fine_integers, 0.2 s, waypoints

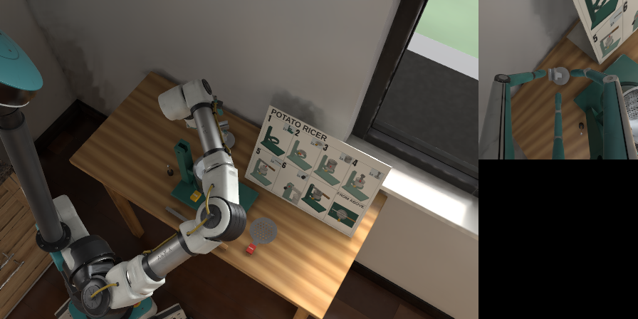R 634 94 194, 47 8 -88, -73 -52 -44, 60, tips 0 -36 200, 32 18 199, -31 18 199. Base. Camera 204 -647 1500, 28 40 -88, 81 -59 -1
63417,9379,19393,-24410,13336,-5606,5994,0,-3644,19952,3151,1821,19945,-3138,1821,19933,0,0,0

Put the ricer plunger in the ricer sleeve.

65003,10994,17091,-26742,8720,-7573,5997,0,-3653,19949,3193,1854,19927,-3191,1859,19914,2,20,1
